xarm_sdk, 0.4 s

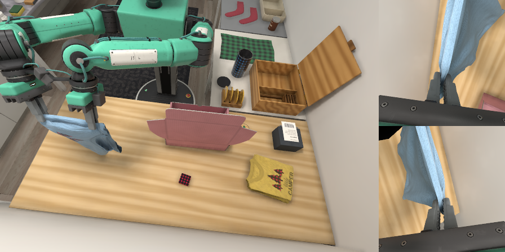R 750 -218 369, 50 15 -85, 87 -8 49, 7. L 752 -57 369, 50 1 -87, -87 0 -50, 7. Base. Camera 982 240 888, -46 1 -89, -11 99 7
right.set_servo_cartesian([749.6, -218.0, 369.5, 149.8, -9.9, 90.5])
right.set_gripper_position(56)
left.set_servo_cartesian([752.5, -57.1, 368.5, -150.0, 0.3, -89.9])
left.set_gripper_position(55)
base.move(0.0, 0.0, 0.0)

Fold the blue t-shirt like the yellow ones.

right.set_servo_cartesian([776.4, -215.7, 367.8, 147.7, -10.1, 90.5])
right.set_gripper_position(61)
left.set_servo_cartesian([778.1, -56.0, 366.2, -148.2, -0.1, -90.0])
left.set_gripper_position(59)
base.move(0.0, 0.1, 0.0)
